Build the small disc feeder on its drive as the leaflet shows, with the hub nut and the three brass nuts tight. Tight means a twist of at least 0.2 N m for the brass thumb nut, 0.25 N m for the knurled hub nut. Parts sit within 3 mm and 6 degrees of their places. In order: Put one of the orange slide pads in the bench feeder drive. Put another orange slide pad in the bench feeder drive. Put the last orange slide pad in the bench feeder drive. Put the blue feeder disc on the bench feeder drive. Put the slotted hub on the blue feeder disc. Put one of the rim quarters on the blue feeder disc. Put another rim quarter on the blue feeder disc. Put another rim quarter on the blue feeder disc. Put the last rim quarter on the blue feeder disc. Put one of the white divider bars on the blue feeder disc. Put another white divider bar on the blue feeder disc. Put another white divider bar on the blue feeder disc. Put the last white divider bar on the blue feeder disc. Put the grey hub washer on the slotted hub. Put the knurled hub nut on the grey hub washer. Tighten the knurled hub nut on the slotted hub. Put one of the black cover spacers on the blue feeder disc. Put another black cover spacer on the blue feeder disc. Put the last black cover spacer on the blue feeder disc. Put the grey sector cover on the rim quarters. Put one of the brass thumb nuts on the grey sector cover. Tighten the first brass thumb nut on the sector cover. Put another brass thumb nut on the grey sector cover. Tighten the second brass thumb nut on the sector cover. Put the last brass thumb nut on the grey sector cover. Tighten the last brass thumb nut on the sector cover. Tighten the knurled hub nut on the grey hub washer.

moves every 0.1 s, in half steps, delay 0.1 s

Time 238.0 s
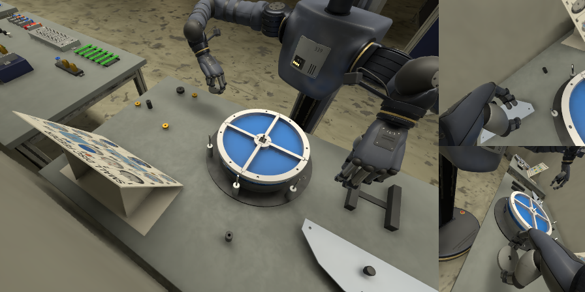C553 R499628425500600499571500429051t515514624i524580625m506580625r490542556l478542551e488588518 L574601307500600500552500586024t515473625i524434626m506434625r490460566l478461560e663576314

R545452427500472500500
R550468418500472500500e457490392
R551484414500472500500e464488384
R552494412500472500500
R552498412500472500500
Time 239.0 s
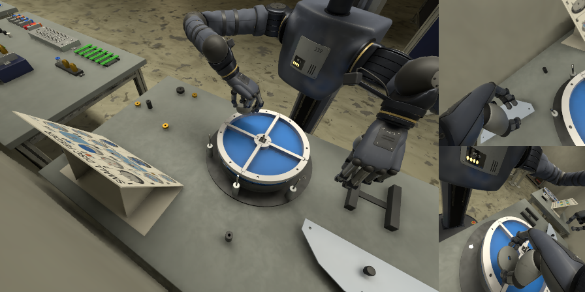C553 R527620379500600499597500475051t515514624i524580625m506580625r490542556l478542551e479586456 L574601306500600500552500586024t515473625i524434626m506434625r490460566l478461560e663576314

R554500413500472500500e540496385
R550502416500474500500e546494393
R541510432497478501500e542498417
R529518453497482501500e535508442
R515520476498490499500e519506471
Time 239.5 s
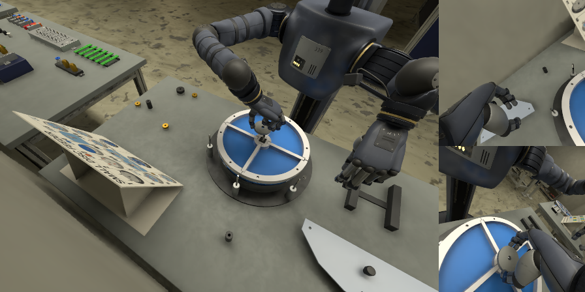C553 R540623359500600499600500499051t515514624i524580625m506580625r490542556l478542551e491586430 L574601306500600500552500586024t515473625i524434626m506434625r490460566l478461560e663576314

R505516493498496499500e506504489
R500510500e500506500 Le498502499
hold
hold
hold
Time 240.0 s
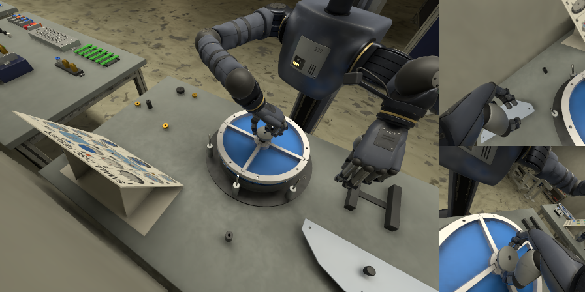C553 R540625358500600499600500500051t515514624i524580625m506580625r490542556l478542551e492587429 L574601306500600500552500586024t515473625i524434626m506434625r490460566l478461560e663576314

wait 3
R499502502
R499504502502500501500
R497506501
R499508502
R499510502
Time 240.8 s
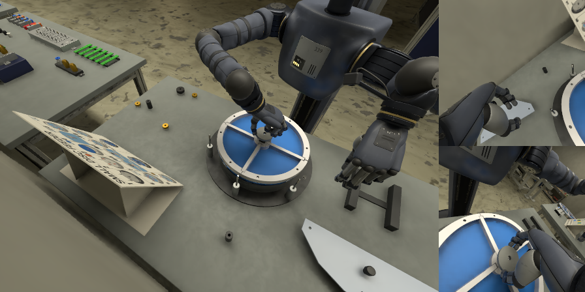C553 R540626359500600499600500500051t515514624i524580625m506580625r490542556l478542551e492588429 L574601306500600500552500586024t515473625i524434626m506434625r490460566l478461560e663576314

R500510500
R500510500
R500512500
R499512502
R499510502
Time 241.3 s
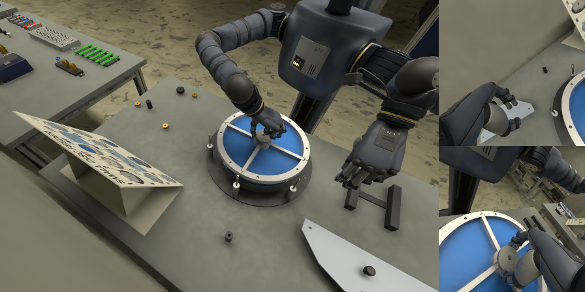C553 R540629359500600499600500500051t515514624i524580625m506580625r490542556l478542551e492590430 L574601306500600500552500586024t515473625i524434626m506434625r490460566l478461560e663576314

R500510500
R500510500
R500510500
R500510500
R499508502
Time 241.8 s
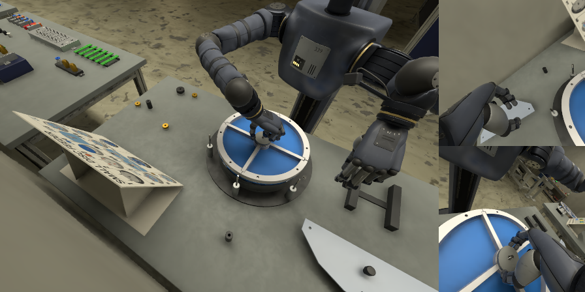C553 R540632359500600499600500500051t515514624i524580625m506580625r490542556l478542551e492591430 L574601306500600500552500586024t515473625i524434626m506434625r490460566l478461560e663576314

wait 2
R500502500t502511499i499493499
Rt501504500i500497500m500498500
Rt500499500i500501500m500501500
Rt500498500i500502500m500502500
Rt500497500i500503500m500503500
Rt500496500i500504500m500504500
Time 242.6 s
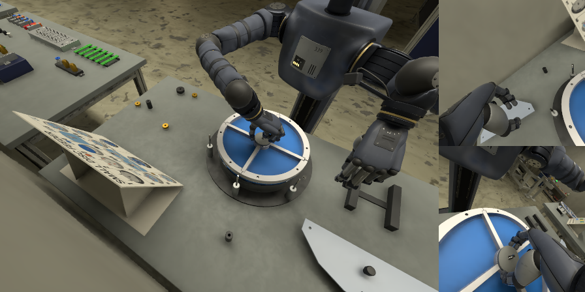C553 R540633359500600499600500500056t515512624i524582625m506583625r490542556l478542551e492592430 L574601306500600500552500586024t515473625i524434626m506434625r490460566l478461560e663576314

Rt500493500i500506500m500507500r500498503l500500502
Rm500505500r500498506l500499503
Rr500500505l501497504
R499494502t501506500i500494500m500495500r500500507l501498507 L501494498
R493472508 L500470489500504500500
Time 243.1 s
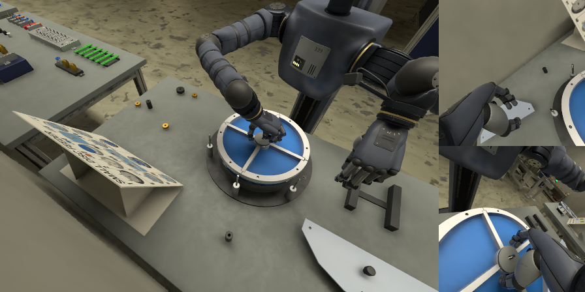C553 R540633359500600499600500500068t514505624i524588625m506589625r490541562l479539555e492591430 L574601306500600500552500586024t515473625i524434626m506434625r490460566l478461560e663576314

R482454521500502500500i500494500m500495500 L498454474500508500500
R460462548500504500500t500504500i500496500m500495500e468476548 L498464438500518500500
R439482572500504500500t500502500i500499500m500499500 L497484406500528500500e513508505
R427494581500506500500t500507500i500497500m500497500r500500498l500500498 L496500391498532499500e509504503
R427500583503506499500t500502500i500499500m500499500r500500499l500499500 L496510395498532499500e502500501
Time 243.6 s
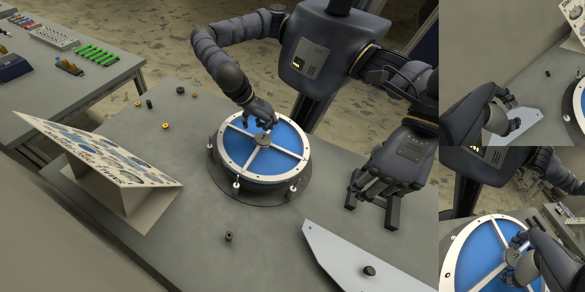C553 R530625370500600499600500497052t515513624i524580625m506582625r490540566l479539560e483587445 L573593291500600501565499576024t515473625i524434626m506434625r490460566l478461560e664576314

R428504585503506499500t500506500i500496500m500496500r500500499l500500499 L499524417498526499500
R429500583500506500500t500498500i500501500m500499500r500500501l500500501 L500530445499520502500
R429498583500506500500 L501530473499514502500
R429500583502504501500 L501520490
R429500583502504501500e495496587 L501510498497502501500
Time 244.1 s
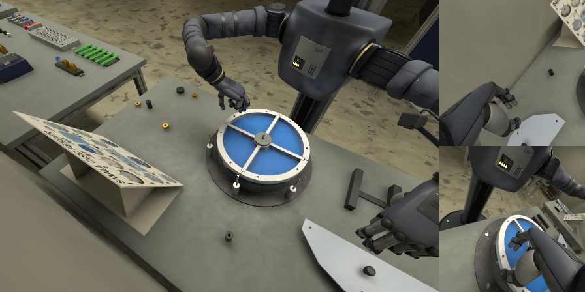C553 R510625393500600499600500491049t515515624i524579625m506579625r490540566l478539560e477590471 L573600275500600501579499562024t515473625i524434626m506434625r490460566l478461560e664578314

R427500583503506499500
R427498583503506499500
R429500583502506501500
R429500581500506500500
R429500581500506500500e513490566 L500500500
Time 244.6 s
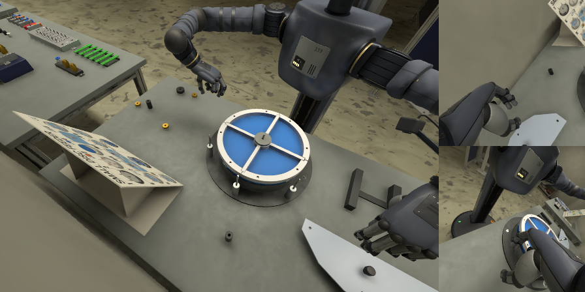C553 R490625415500600499599500486050t515515624i524580625m506579625r490540566l478539560e478590493 L573601274500600500579500561024t515473625i524434626m506434625r490460566l478461560e665578314

R427500583502506501500
R427500583502506501500
R429504581502506501500
R429508581502506501500
R430520579502506501500
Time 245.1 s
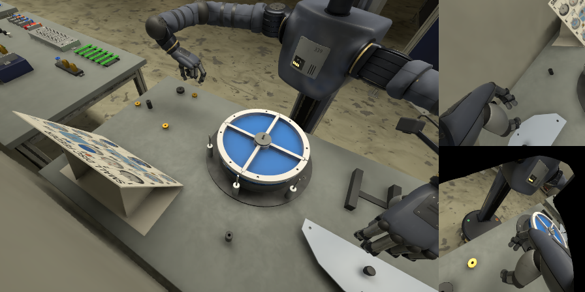C553 R468626439500600500598500479050t515515624i524580625m506579625r490540566l478539560e482589507 L573601274500600500579500561024t515473625i524434626m506434625r490460566l478461560e665578314

R434534574500504500500e510502525
R443556565500504500500e510506520
R454572552502506501500
R472572533
R487560514501504503500
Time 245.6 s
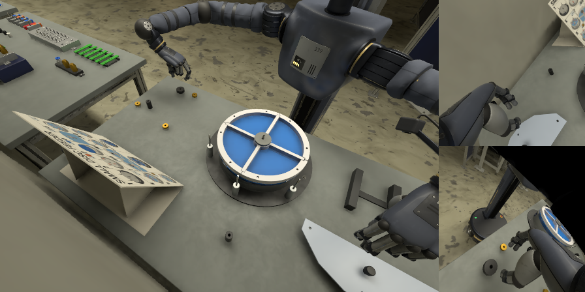C553 R455639454501600500597499475050t515515624i524580625m506579625r490540566l478539560e484592511 L573601274500600500579500561024t515473625i524434626m506434625r490460566l478461560e665578314

R496540505
R499522502
R500510500
hold
hold
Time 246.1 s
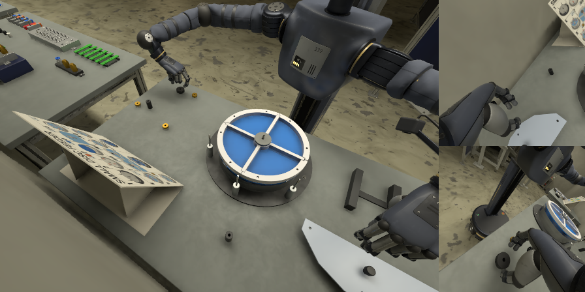C553 R453647456500600500596500474050t515515624i524580625m506579625r490540566l478539560e485594511 L573601274500600500579500561024t515473625i524434626m506434625r490460566l478461560e665578314

R500502500
R500512500
R500524500
R500532500
R500532500
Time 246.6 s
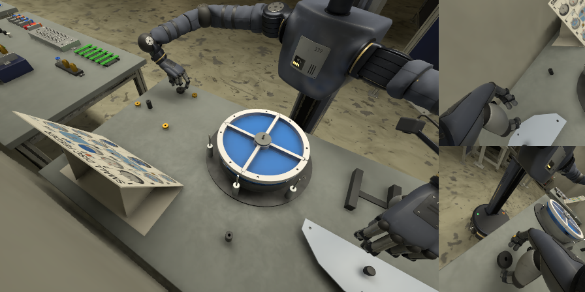C553 R453653456500600500596500474050t515515624i524580625m506579625r490540566l478539560e485595511 L573601274500600500579500561024t515473625i524434626m506434625r490460566l478461560e665578314

R500526500
R500518500t500504500i500496500m500496500
R500508500500502500500t500512500i500488500m500488500
hold
R502500501t500505500i500499500m500498500r500500499l501500499
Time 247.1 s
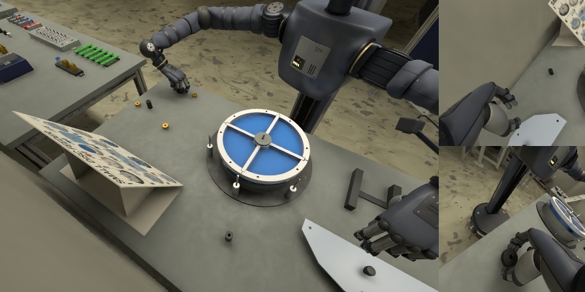C553 R453656456500600500596500473034t515522625i524571625m506571626r490540566l478539560e485597510 L573601274500600500579500561024t515473625i524434626m506434625r490460566l478461560e665578314

R502500501500498500500t501512497i499498499m500497498r500500497l501500498
Rt501520494i499493498m500493496l501500497
R500500500500502500500t501519495i499491498m500491497r500500497
Rt501519495i499489498m500488497r500500497l501500497
R500500500500500500500r500500497
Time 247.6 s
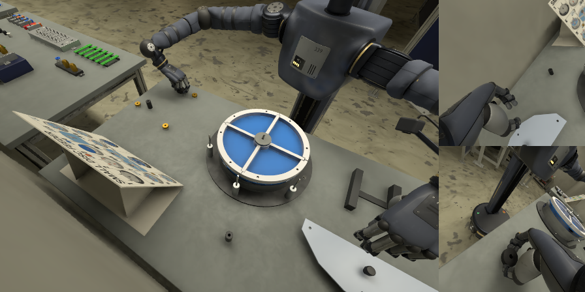C553 R454656456500600500596500473032t515525624i524572625m506572625r490540562l479539556e485597511 L573601274500600500579500561024t515473625i524434626m506434625r490460566l478461560e665578314

Rr500500497l500500498
Rr500500497l500500498
hold
Rr500501498l500501498
R500494500
R500470500500498500500
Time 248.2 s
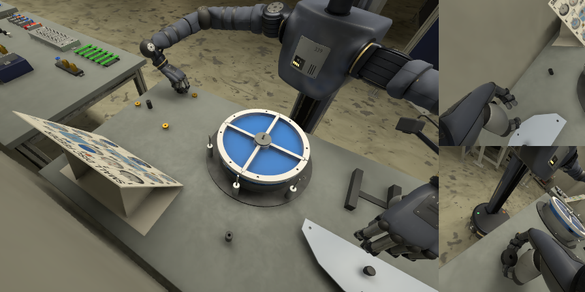C553 R454656456500600500596500473032t515524624i524571625m506571625r490541558l479540552e485597510 L573601274500600500579500561024t515473625i524434626m506434625r490460566l478461560e665578314

R501442498r499501499l500501499e499476504
R507418492500494500500
R514404484500490500500
R524406472500490500500r500501499l500501499
R536414457500490500500
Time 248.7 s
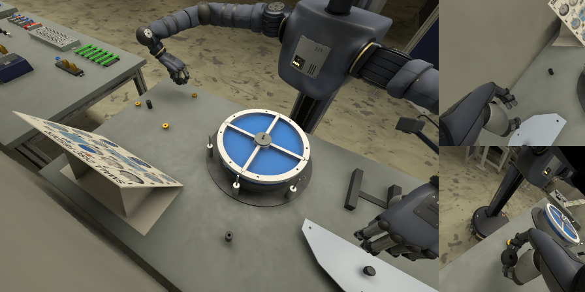C553 R456635452500600500598500479032t515524624i524571625m506571625r490542556l478541551e484590510 L573601274500600500579500561024t515473625i524434626m506434625r490460566l478461560e665578314

R549432443500488500500
R559448434500488500500e485482469
R564468427501490498500
R567482424501490498500
R568494420499490497500
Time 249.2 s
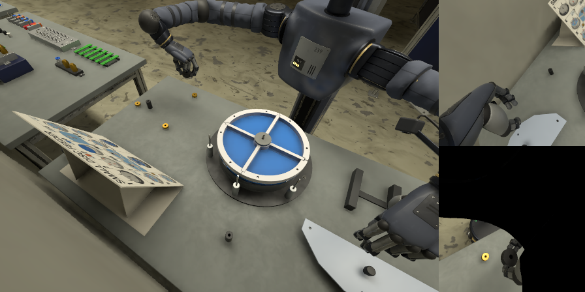C553 R471622436499600501599501488032t515524624i524571625m506571625r490542556l478542551e480587502 L573601274500600500579500561024t515473625i524434626m506434625r490460566l478461560e664578314

R568498420498490499500
R570500421498488499500e486498442
R570500421500488500500e488498437
R570500421500490500500e490502431
R567502422498490499500e493502423
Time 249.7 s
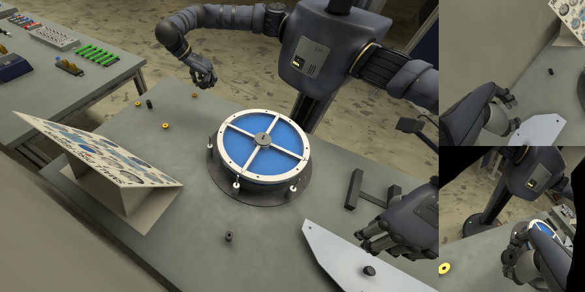C553 R490622415499600501600501499032t515524624i524571625m506571625r490542556l478542551e477588484 L573601274500600500579500561024t515473625i524434626m506434625r490460566l478461560e665577314

R567500422498490499500e497498425
R568498420498490499500e501500418
R570500421500490500500e506496411
R569500422500490500500
R567500422498490499500
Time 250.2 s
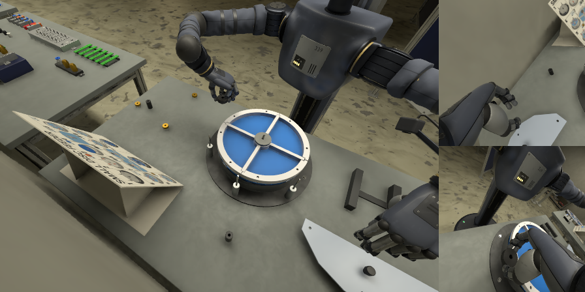C553 R509622393499600501600501509032t515524624i524571625m506571625r490542556l478542551e478587461 L573601274500600500579500561024t515473625i524434626m506434625r490460566l478461560e664578314

R568498420498488499500
R568500420500488500500e531492405
R570500421500490500500e536488409
R570500421498490499500e542490411
R567498424498490499500
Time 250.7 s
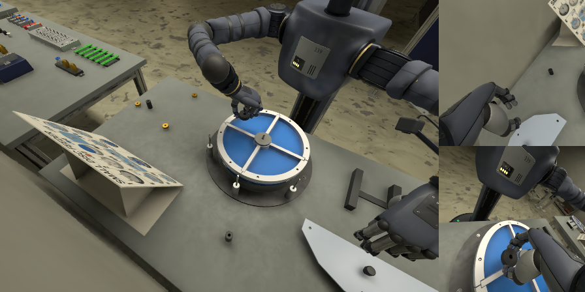C553 R530622370500600501598500520032t515524624i524571625m506571625r490542556l478542551e488586436 L573601274500600500579500561024t515473625i524434626m506434625r490460566l478461560e664578314

R556498437498492499500
R542500453498494499500
R524502472498496499500
R511506487
hold
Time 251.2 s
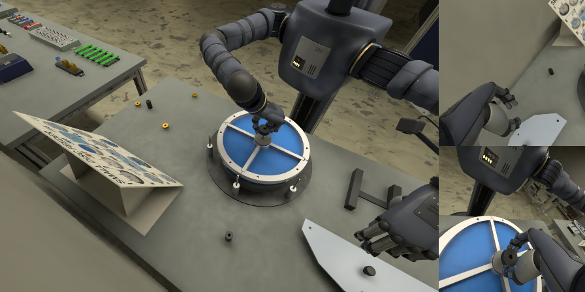C553 R540623358500600500597499525032t515524624i524571625m506571625r490542556l478542551e497586423 L573601274500600500579500561024t515473625i524434626m506434625r490460566l478461560e665578314

R500502500
hold
hold
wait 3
R500500500
R502504501
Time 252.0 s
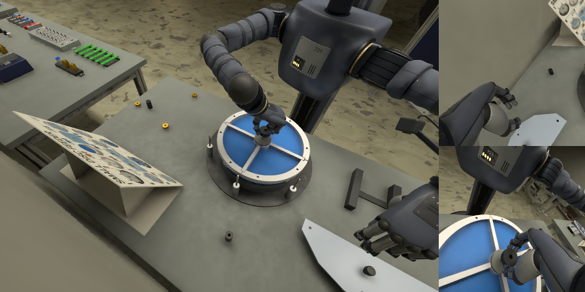C553 R540623358500600500597500525032t515524624i524571625m506571625r490542556l478542551e497586423 L573601274500600500579500561024t515473625i524434626m506434625r490460566l478461560e665578314

R502508501501498503500
R500510500
R500510500500500500500
R500510500
R499510502
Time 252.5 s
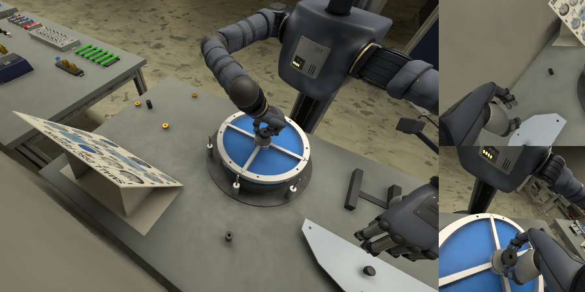C553 R540626358500600500597500525032t515524624i524571625m506571625r490542556l478542551e497587423 L573601274500600500579500561024t515473625i524434626m506434625r490460566l478461560e665578314

R499512502
R500512500
hold
R500502500
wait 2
R499502502500542500500e474498533
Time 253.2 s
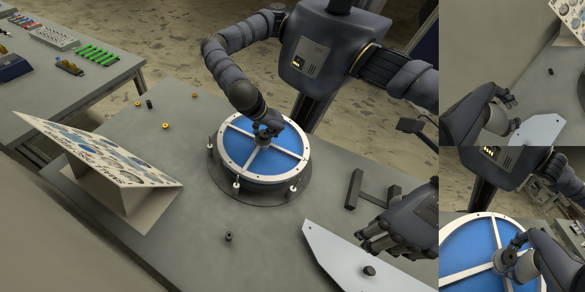C553 R540627358500600500597500525032t515524624i524571625m506571625r490542556l478542551e497588423 L573601274500600500579500561024t515473625i524434626m506434625r490460566l478461560e665578314

R499500502499582502500 Le498498499
R499500504497598501500e445486580
R499500504498600499500
R499502502500600500500t504519495r500501500
R499502502500598500500e477440555
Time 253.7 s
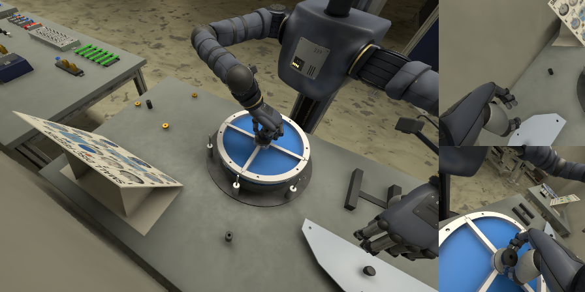C553 R540627359499600500588501452032t514524624i524571625m506571625r490542556l478542551e485584441 L573601274500600500579500561024t515473625i524434626m506434625r490460566l478461560e664579314

R499500502498590499500
R501500503498582499500e502428520
R501502503500578500500e507450505
R501502503500578500500e503500492
R501502503500580500500e504534476
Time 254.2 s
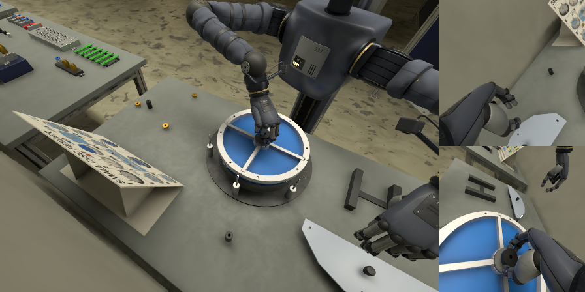C553 R540627359500600500521500402032t515524624i524571625m506571625r490543556l478542551e484572445 L573601274500600500579500561024t515473625i524434626m506434625r490460566l478461560e665578314

R502502501500588500500
R502502501500596500500
R502500501499600502500
R500500500501602503500e553480421
R500500500502602501500e561472422
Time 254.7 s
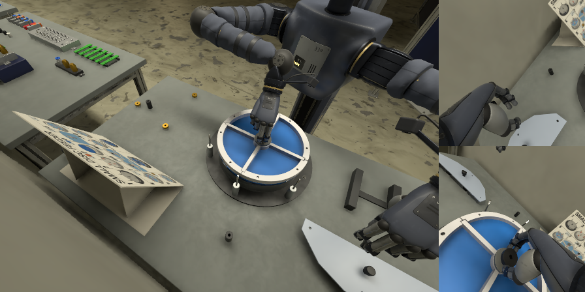C553 R540627359501600500439500421032t516524624i524571625m506571625r490543556l478542551e492571430 L573601274500600500579500561024t515473625i524434626m506434625r490460566l478461560e665578314

R501500498502602501500t503517496i498492498m500491497
R501500498501602503500t501507499i499496499m500496499
R500500500501598503500t500499500i500501500m500501500e562500439
R500500500501566503500t500499500i501502500m500502500
R500500500501522503500t500498500i500503500m500503500
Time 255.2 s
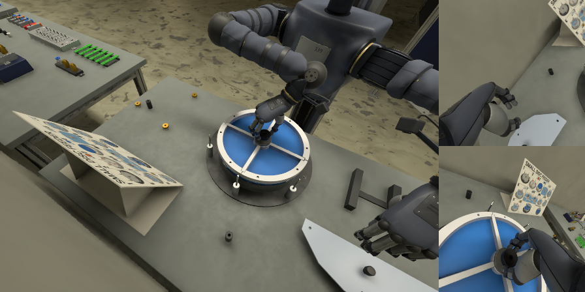C553 R540627359500600500401500489035t515522624i524571625m506572625r490543556l478542551e507570415 L573601274500600500579500561024t515473625i524434626m506434625r490460566l478461560e665578314

R499500502500468500500t500497500i500504500m500504500
R499500502501424498500t500492500i500507500m500507500r500498503l500499503e460480543
R499500504501400498500t500494500m500505500r500497504
R499498502500394500500t500496500r500498506l501498506
R499500502498392499500l500499503e436506581
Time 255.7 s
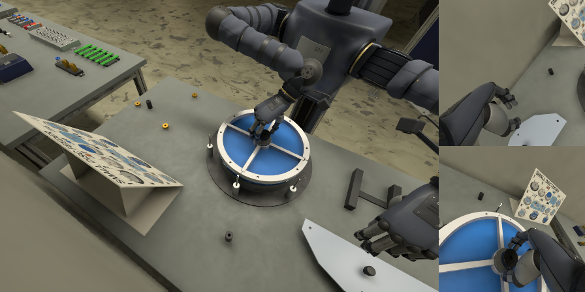C553 R540628359500600501426501433050t515515624i524579625m506580625r490540560l478540554e497568426 L573601274500600500579500561024t515473625i524434626m506434625r490460566l478461560e665578314

R499500502499392497500
R499500502501396498500r500500502l500500502
R499500502498402499500r500500502e462520565
R498498499498408499500r500500502
R498498499499414497500r500500502l501500501
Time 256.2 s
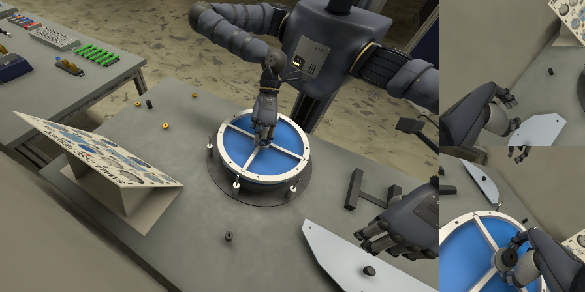C553 R540628359499600501502501400051t515514624i524580625m506580625r490540564l478540558e485572444 L573601274500600500579500561024t515473625i524434626m506434625r490460566l478461560e665578314

R499498497499418497500l501500501
R499500497499420497500
R498500499501420498500l500499501e501570485
R500500500500418500500
R500500500500410500500
